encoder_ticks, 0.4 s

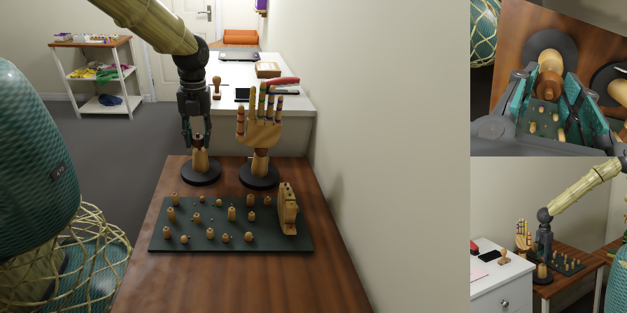R joints 153 5 41 113 -27 -52 144, 580 70 139, 1 0 -100, 100 1 1, 38. Torso joints 417. Base. Camera 674 -526 506, 2 81 -58, 100 -1 2
3790,2105,2518,3331,1740,1454,3683,38,417,0,0,2048

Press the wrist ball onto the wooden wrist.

3786,2093,2521,3324,1746,1458,3686,28,417,0,0,2048
